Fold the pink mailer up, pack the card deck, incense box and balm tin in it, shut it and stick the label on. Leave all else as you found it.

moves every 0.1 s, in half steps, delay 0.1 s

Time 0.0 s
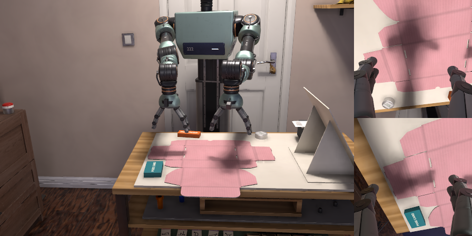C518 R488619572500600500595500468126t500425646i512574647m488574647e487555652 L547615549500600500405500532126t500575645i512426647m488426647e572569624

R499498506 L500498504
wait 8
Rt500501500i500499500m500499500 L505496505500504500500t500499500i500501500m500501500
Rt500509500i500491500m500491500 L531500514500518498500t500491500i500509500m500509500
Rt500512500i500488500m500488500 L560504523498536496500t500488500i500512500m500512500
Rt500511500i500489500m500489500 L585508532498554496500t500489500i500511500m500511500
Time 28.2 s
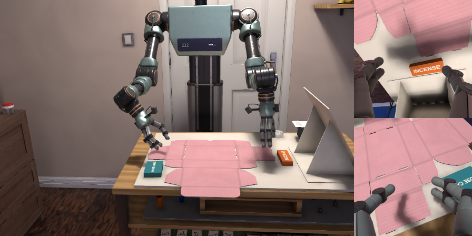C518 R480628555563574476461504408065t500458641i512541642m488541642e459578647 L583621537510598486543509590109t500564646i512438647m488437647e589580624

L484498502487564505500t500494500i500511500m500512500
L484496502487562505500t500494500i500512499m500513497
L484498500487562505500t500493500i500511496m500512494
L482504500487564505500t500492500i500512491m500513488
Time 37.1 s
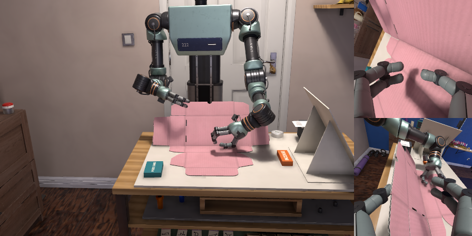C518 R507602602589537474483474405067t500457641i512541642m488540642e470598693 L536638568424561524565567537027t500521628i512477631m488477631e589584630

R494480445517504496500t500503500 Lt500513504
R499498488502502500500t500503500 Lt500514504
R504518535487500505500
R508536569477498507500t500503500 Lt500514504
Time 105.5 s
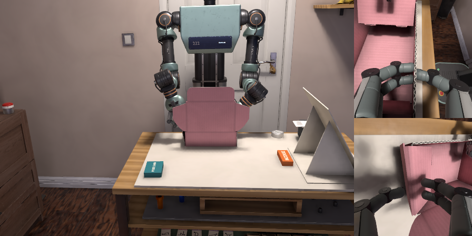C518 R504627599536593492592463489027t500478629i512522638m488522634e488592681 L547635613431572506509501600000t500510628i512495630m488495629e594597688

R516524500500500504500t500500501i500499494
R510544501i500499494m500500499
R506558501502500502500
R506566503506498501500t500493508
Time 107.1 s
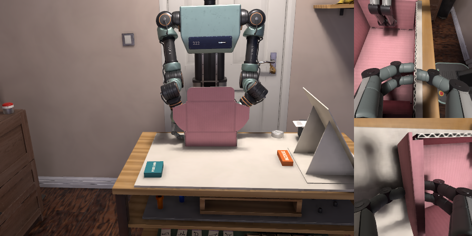C518 R507642599533594496594467489021t500480628i512517631m488518631e493591681 L547635613431572506509500600000t500510628i512495630m488495629e594596688

R498496502500500498500t500510494i500497500m500492496
R498494502499500494500t500510494i500497500m500492496
R498494500499500490500t500510494i500496499m500491496
R498494500498500484500t500510494i500494499
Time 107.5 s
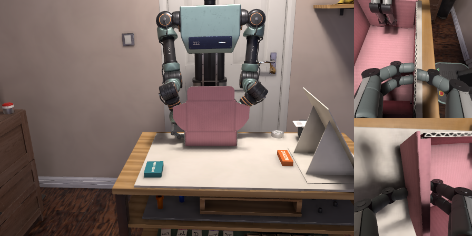C518 R507642599535594496593465489015t500484625i512515631m488516631e491592681 L547635613431572506509501600000t500510628i512496630m488495629e594597689

R498492500498500482500t500510494m500491497
R498492502496500479500t500510494i500494498m500491496
R500492502498500484500t500510495i500493498m500490496
R500492502498500486500t500510495i500493498m500490496
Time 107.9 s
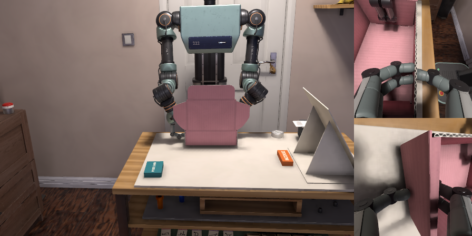C518 R506641599547588495588453490008t500488623i512513632m488513631e485592681 L547635613431572506509501600000t500510628i512496630m488495629e594597689

Rt500510495i500493498m500490496 Lt500488493i500511492m500511492
R502496500498502496500t500511494i500492497m500489495
Rt500512493i500491496m500488494
Rt500512492
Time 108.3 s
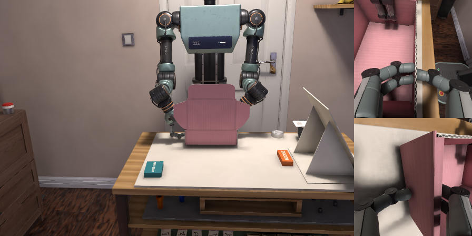C518 R506641599551586494585449491006t500489623i512512633m488513632e483592682 L547635613431572506509501600000t500511628i512496629m488495629e594597689

Rt500513491i500490495m500487493
R504498502501500506500
R504502502502500514500
R504504500503502523500
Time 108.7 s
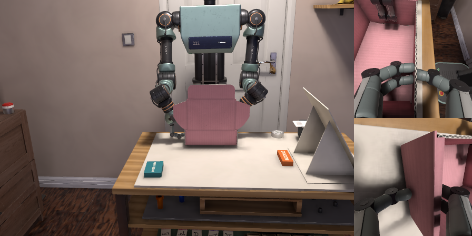C518 R506641599550586494586450491006t500489623i512512633m488513633e483592682 L547635613431572506509501600000t500511628i512496629m488495629e594597689

R504506500503502525500
R506508501503502525500
R506508501503500525500m500488494
R506508503502500518500
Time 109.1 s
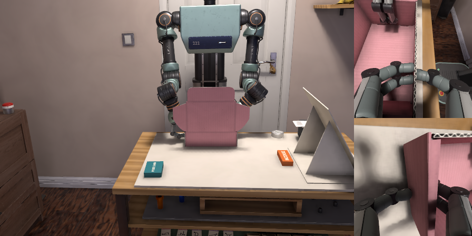C518 R506642599534594496594466489005t500490623i512512632m488512632e490592681 L547635613431572506509501600000t500511628i512495629m488495629e594596688

hold
R504508502502502504500i500491496m500489495
hold
hold
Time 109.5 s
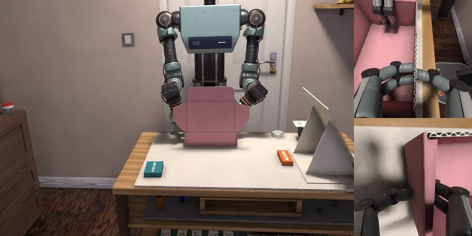C518 R505643599527596496596472489005t500490622i512512632m488512632e493591680 L547635613431572506509501600000t500510628i512495629m488495629e594596688

hold
R504510502
R504512502m500490497
R504516502
R504516502
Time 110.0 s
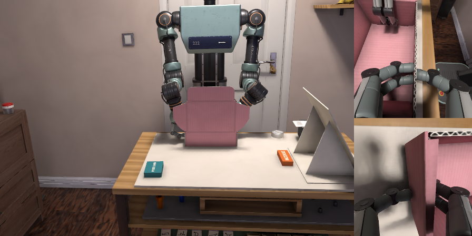C518 R505643599527596496596472489005t500490621i512512632m488512632e493591680 L547635613431572506509501600000t500510628i512495629m488495629e594596688

R506514503
Rt500510495m500488494
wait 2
R508506501502500500500t500505498i500495498m500494498
R510500501500500498500t500500501i500499500m500500501
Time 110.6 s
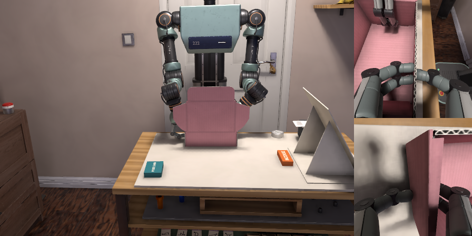C518 R505644599528596496595472489004t500491619i512513632m488513633e493591680 L547635613431572506509501600000t500510628i512495629m488495629e594596688

R510498501t500499500i500501500m500501500
R512498501500502498500t500498500i500503500m500503500
R510494501500502498500t500497500i500505499m500505499
R508488501500500496500t500492504i500510499m500510499
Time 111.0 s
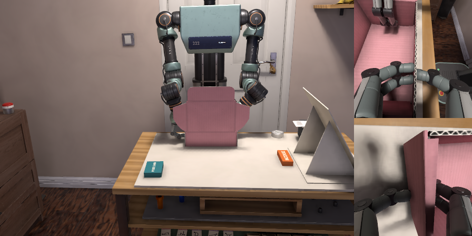C518 R506643599529595496595470489009t500488620i512514633m488514633e493591680 L547635613431572506509500600000t500511628i512495629m488495629e594597688

R500472502498500496500t500491507i500507499m500507498
R490454503497502494500t500488510i500505499
R487444505495502493500t500494506i500501499m500501498
R490442503493504495500t500499503
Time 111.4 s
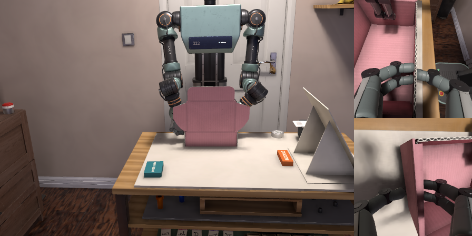C518 R506636599533594495594466489028t500477628i512521631m488522631e492592681 L547635613431572506509501600000t500511628i512495629m488495629e594596688

R486454502491504495500
R479472504493502495500
R481494504
R490512503
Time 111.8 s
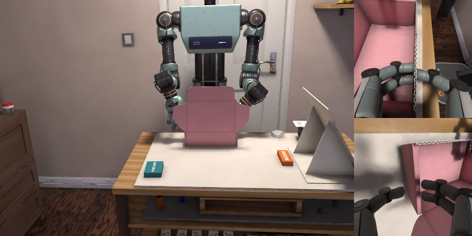C518 R503629599536593489592463489027t500477629i512521631m488521631e488593683 L547635613431572506509501600000t500511628i512495629m488495629e594596688

R498524502
R498528502
R498534502i500499502
R498540502m500499501
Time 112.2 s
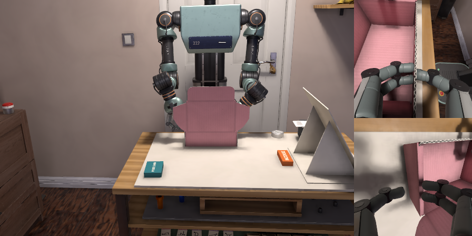C518 R502630599538592488592461490028t500478629i512523628m488522629e486593683 L547635613431572506509501600000t500510628i512495629m488495629e594596688

Ri500498504m500499502
R496536503i500498506m500499504
Ri500498507
Ri500497508m500498505
hold
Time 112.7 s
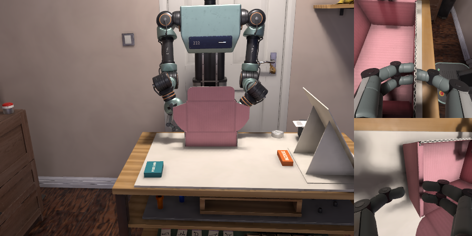C518 R502631599539591487591460490027t500478629i512523626m488522628e486593684 L547635613431572505509501600000t500510628i512495629m488495629e594596688

Ri500497508m500498505
R494534503i500497508m500499505 L500504502t500492495i500509494m500509494
R494520503i500498509m500499505 L500496500502504500500t500497498i500503498m500503498
R494498503m500499505 L500486498502506500500t500501500i500499500m500499500
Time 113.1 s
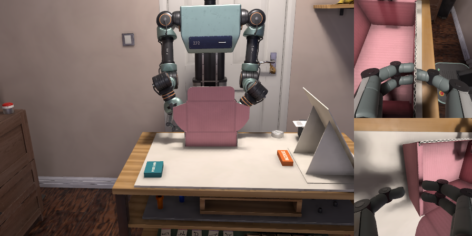C518 R502630599539591488591460490027t500478629i512522629m488521630e485593683 L547635613431572506509501600000t500510628i512495630m488495629e594596688

R491470507i500497507 L500486498t500502500i500498500m500498500
R488442513m500499500 L500488498t500503500i500497500m500496500
R486430516i500499498m500500497 L502482504t500504500i500496500m500496500
R486442518i500501495 L501466506t500513501i500485501m500486501
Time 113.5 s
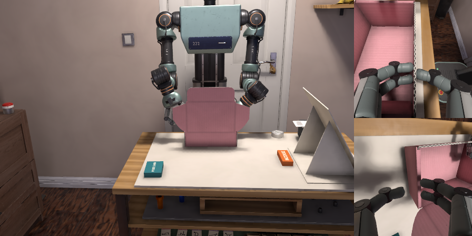C518 R500622600537592489592462489025t500478629i512520637m488520634e485593683 L547633612431572508511500599003t500513629i512493630m488492629e594596687

R490466513m500501497 L500450504t500514502i500485501m500486501
Ri500502496 L500438500t500508501
Ri500501498 L500442500
L500452500
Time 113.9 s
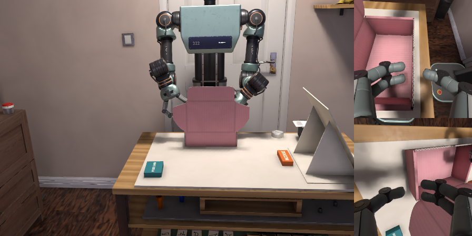C518 R498616602537592489592462489026t500478629i512521631m488521630e483593682 L547622612431572508511500599029t500525630i512478631m488479630e593596686

L500472502
hold
hold
hold
Lm500499501
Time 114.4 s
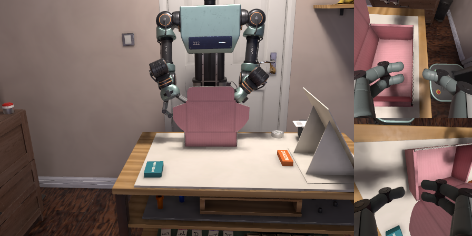C518 R498616602536592489592462489026t500478629i512521630m488521630e483593682 L547617613431572508511500599030t500524630i512477631m488478630e593596685

Lt500505506i500494506m500493506
Lt500519514i500478514m500478515
Lt500539516i500460516m500460516
Lt500540511i500456510m500456510
Lt500530504
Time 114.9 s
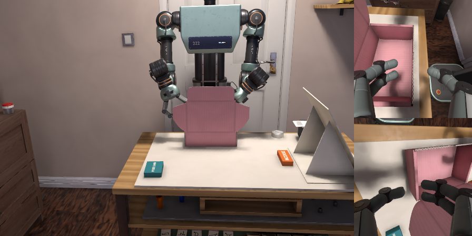C518 R498616602536592489592462489026t500478629i512521630m488521630e483593682 L547617612431572508511500599052t500535639i512465641m488465641e593596685

Lt500518499
Li500495499m500495499
hold
Rt500500501m500500501 Lt500501499
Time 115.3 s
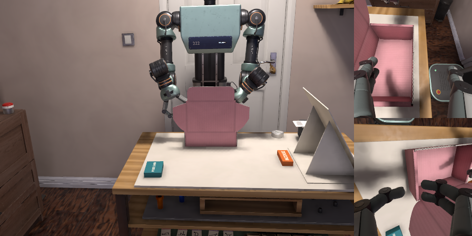C518 R498616602536592489592462489026t500478629i512521630m488521630e483593682 L547617612431572508511500599126t500575646i512426647m488426647e593596685

Rt500494506i500506506m500506506
Rt500480515i500522515m500522515
Rt500460517i500541517m500541517
Rt500456510i500546510m500546510
Rt500469503
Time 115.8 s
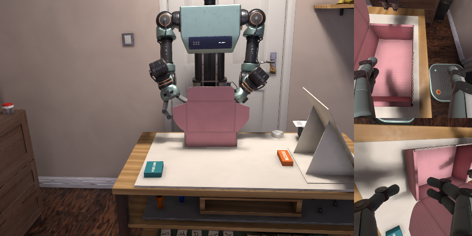C518 R498616602536592489592462489063t500460643i512540645m488540645e483593682 L547617612431572508511500599126t500575645i512426647m488426647e593596685

Rt500482498m500516498
Ri500506499
Rt500496499
R496498500t500504500i500496500m500497500 L506498503t500495500i500504500m500504500
